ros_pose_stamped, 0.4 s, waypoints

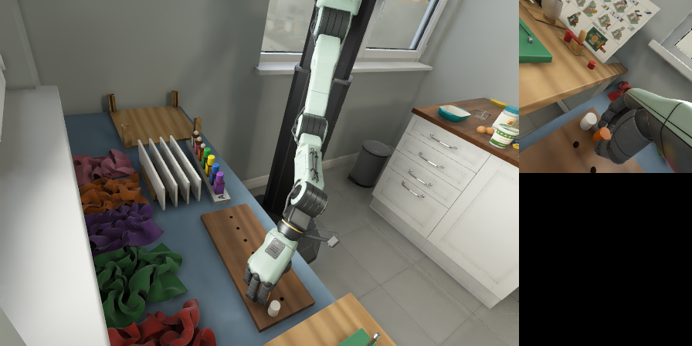R 832 122 46, 3 -1 -100, 95 -32 3, 21, tips 19 34 149, 30 74 150, 9 74 150, -14 48 79. Base. Camera 1262 152 709, -79 -20 -58, -36 92 17
pose: {position: {x: 0.8325, y: 0.1219, z: 0.0461}, orientation: {x: 0.812, y: 0.583, z: 0.009, w: 0.010}}
gripper: {position: 0.0210}
thumb: {thumb_x: 0.0191, thumb_y: 0.0339, thumb_z: 0.1487}
index: {index_x: 0.0305, index_y: 0.0744, index_z: 0.1501}
middle: {middle_x: 0.0085, middle_y: 0.0737, middle_z: 0.1503}
ring: {ring_x: -0.0138, ring_y: 0.0483, ring_z: 0.0792}
base: {forward: 0.0000, left: 0.0000, turn_left: 0.000}

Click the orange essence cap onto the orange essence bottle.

pose: {position: {x: 0.8326, y: 0.1217, z: 0.0478}, orientation: {x: 0.812, y: 0.583, z: 0.009, w: 0.010}}
gripper: {position: 0.0025}
thumb: {thumb_x: 0.0203, thumb_y: 0.0454, thumb_z: 0.1467}
index: {index_x: 0.0302, index_y: 0.0686, index_z: 0.1491}
middle: {middle_x: 0.0076, middle_y: 0.0695, middle_z: 0.1484}
ring: {ring_x: -0.0138, ring_y: 0.0483, ring_z: 0.0752}
base: {forward: 0.0000, left: 0.0001, turn_left: 0.000}
